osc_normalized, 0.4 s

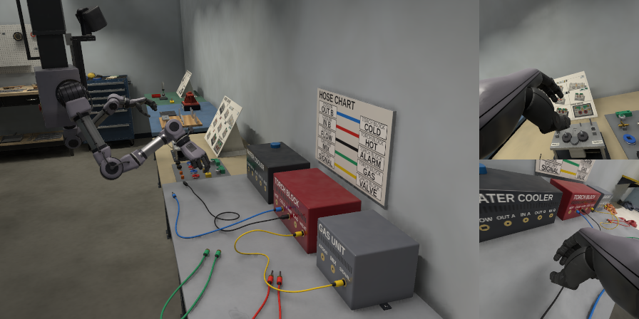R 512 -462 123, 28 11 -96, 32 -95 -2, 22, tips 15 28 124, 22 66 125, 5 65 125, -11 40 66, -27 37 59. L 492 260 259, 58 -35 -73, -81 -12 -58, 41, tips 15 -19 124, 23 -75 125, 5 -74 125, -13 -75 122, -34 -75 109. Base. Camera -102 -2032 726, 43 84 -32, 89 -46 -3

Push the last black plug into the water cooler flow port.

[-0.052, 0.086, -0.017, -0.043, 0.009, 0.444, 0.54, 0.000, 0.000, 0.000, 0.000, 0.000, 0.000, 0.000, 0.000, 0.000, 0.000, 0.000, 0.000, 0.000, 0.000, 0.000, 0.000, 0.000, 0.000, 0.000, 0.000, 0.000, 0.15, 0.000, 0.000, 0.000, 0.000, 0.000, 0.000, 0.000, 0.000, 0.000, 0.000, 0.000, 0.000, 0.000, 0.000, 0.000, 0.000, 0.000, 0.000]
